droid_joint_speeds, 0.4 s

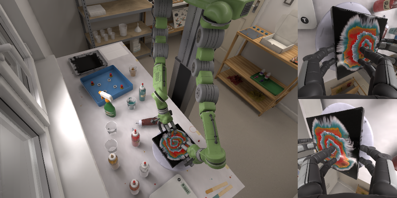R joints -54 20 55 6 38 -67 156, 392 356 129, 1 49 -87, -1 -87 -49, 61, tips 18 -38 147, 18 39 146, -18 39 147, -18 -38 147. L joints 54 21 49 15 70 -139 91, 392 508 132, -1 -49 -87, -1 -87 49, 61, tips 18 38 147, 18 -39 147, -18 -40 147, -18 38 147. Torso joints 814. Base. Camera 798 662 1030, -39 -50 -77, -82 56 5

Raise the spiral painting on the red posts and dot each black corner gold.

[0.24, -0.89, 0.61, 0.57, 0.20, -0.46, -0.01, 0.63, 0.000, 0.000, 0.000, 0.000, -0.003, 0.000, 0.000, -0.003, 0.000, 0.000, 0.000, 0.000, -0.23, -0.88, 0.93, 0.06, 0.15, -0.04, 0.32, 0.64, 0.000, 0.000, 0.000, 0.000, 0.003, 0.001, 0.000, 0.003, -0.002, 0.000, 0.000, 0.000, 0.005, 0.000, 0.000, 0.000]
